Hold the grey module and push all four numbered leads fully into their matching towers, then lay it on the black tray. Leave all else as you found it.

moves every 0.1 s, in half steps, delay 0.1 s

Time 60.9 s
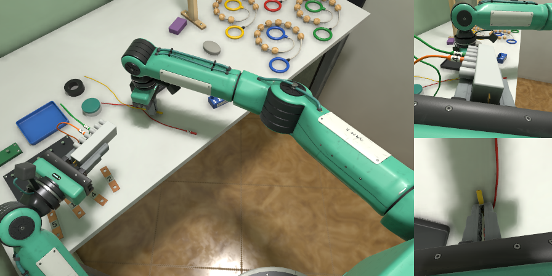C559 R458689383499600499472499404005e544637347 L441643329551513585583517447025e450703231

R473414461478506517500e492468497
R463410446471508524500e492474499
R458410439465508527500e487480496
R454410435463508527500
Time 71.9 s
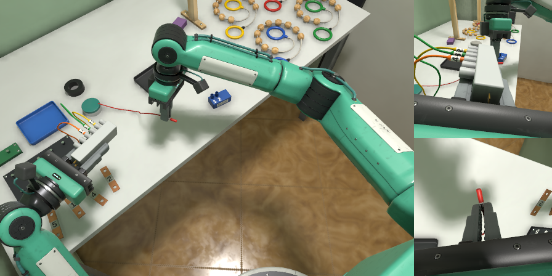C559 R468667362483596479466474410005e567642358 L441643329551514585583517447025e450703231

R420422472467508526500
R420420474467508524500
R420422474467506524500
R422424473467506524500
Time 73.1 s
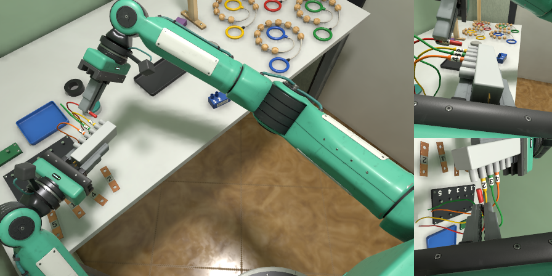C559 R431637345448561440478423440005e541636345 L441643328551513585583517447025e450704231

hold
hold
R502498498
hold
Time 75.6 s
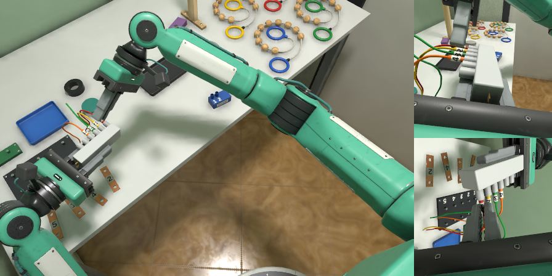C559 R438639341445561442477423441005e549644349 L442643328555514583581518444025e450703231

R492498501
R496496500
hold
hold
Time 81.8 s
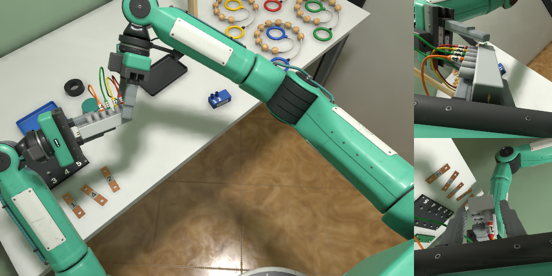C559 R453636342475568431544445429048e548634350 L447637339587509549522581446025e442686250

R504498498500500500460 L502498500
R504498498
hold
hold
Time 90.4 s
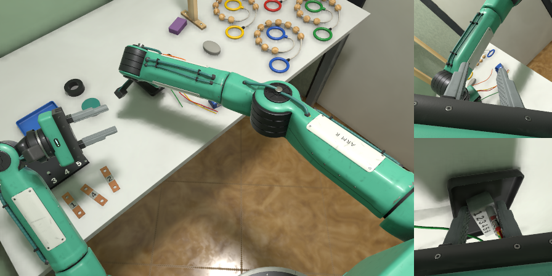C559 R456687416504584555416474547041e537633342 L447637340587509549522581446042e443686250

hold
hold
R504496498
R503490494
R502482488
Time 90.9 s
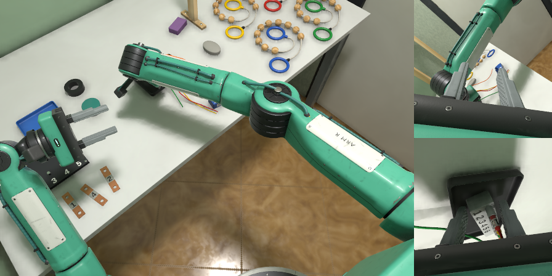C559 R456687416504584554416474547046e536633342 L447637340587509549522581446042e443686250

R504470481e511484509
R503460473e511478511
R502450468e513474510
R502440464500500500500
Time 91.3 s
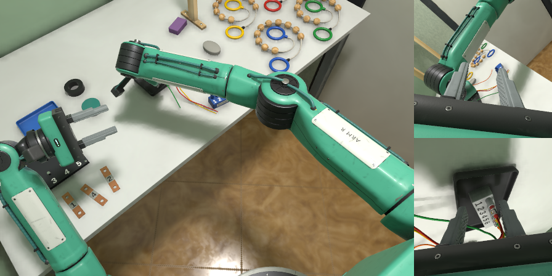C559 R456679410504584554416473547046e541628346 L447637340587509549522582446042e443686250

R504434467
R503428473
R506428481
R506432487
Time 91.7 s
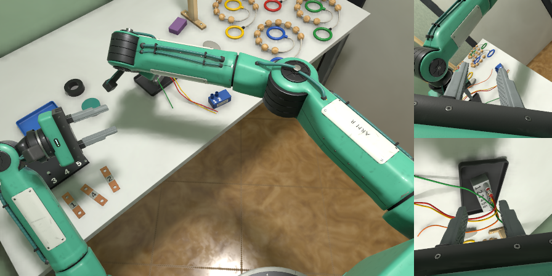C559 R456666405504584555416473547046e543623348 L447637340587509549522581446042e442686250

R505446491
R503468494
R504484498
hold
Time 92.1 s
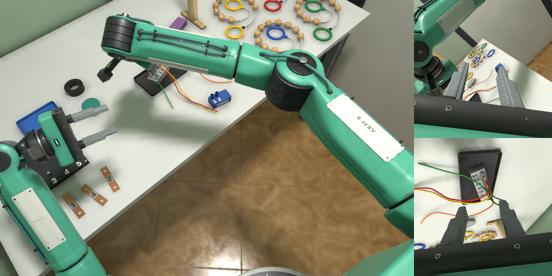C559 R456656403504584554416474547046e544617348 L447637340587509549522581446042e442686250

hold
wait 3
R502500498
hold
hold
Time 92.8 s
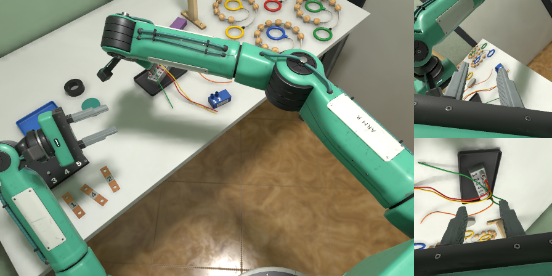C559 R456656403504584554416474547046e544617348 L447637340587509549522581446042e442686250

hold
hold
hold
hold
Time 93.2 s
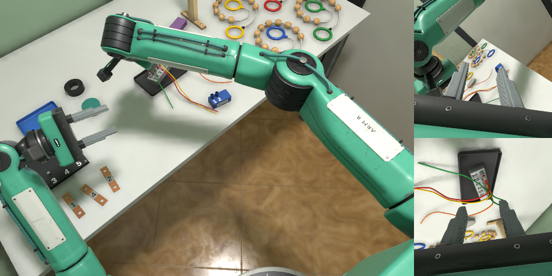C559 R456656403504584554416474547046e544617348 L447637340587509549522581446042e442686250

hold
hold
hold
hold
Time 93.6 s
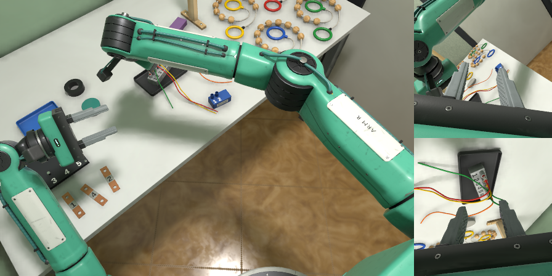C559 R456656403504584554416474547046e544617348 L447637340587509549522581446042e442686250

done
